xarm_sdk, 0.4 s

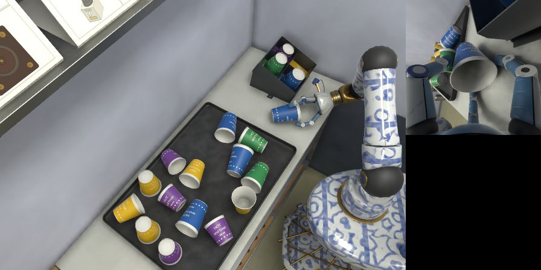R 283 -365 38, 90 25 -36, -35 -10 -93, 86, tips 0 -51 147, 44 25 147, -44 25 147. Base. Camera 439 492 1111, 16 -54 -83, -98 -17 -7
arm.set_servo_cartesian([282.9, -365.5, 37.6, -111.3, -0.5, -74.6])
arm.set_gripper_position(515)
arm.move_thumb(0.0, -51.1, 147.0)
arm.move_index(44.1, 25.3, 147.0)
arm.move_middle(-44.4, 25.3, 147.0)
base.move(0.0, 0.0, 0.0)

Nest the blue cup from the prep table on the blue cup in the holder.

arm.set_servo_cartesian([247.7, -372.5, 66.9, -112.5, -1.5, -71.3])
arm.set_gripper_position(541)
arm.move_thumb(0.0, -53.2, 147.0)
arm.move_index(46.2, 26.4, 147.0)
arm.move_middle(-46.5, 27.3, 147.0)
